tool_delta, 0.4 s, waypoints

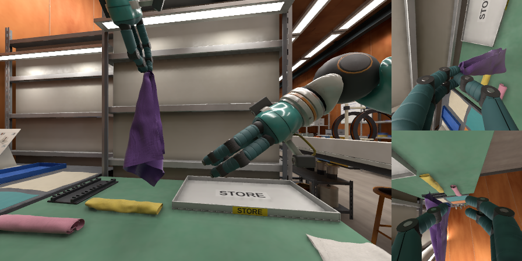R 37 56 253, -80 57 17, -24 -5 -97, 28, tips 0 -23 145, 12 22 147, -12 22 147. L -134 -167 361, 9 71 70, 0 70 -71, 0, tips 0 3 145, 12 -3 148, -12 -1 146. Base. Head 7 0. Camera 253, 0 0 100, 100 0 0

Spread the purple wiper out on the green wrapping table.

R500502507496474495501t500499500i500500500m500500499 L523522481500500500500t500488494i500512494m500510495 B500500500
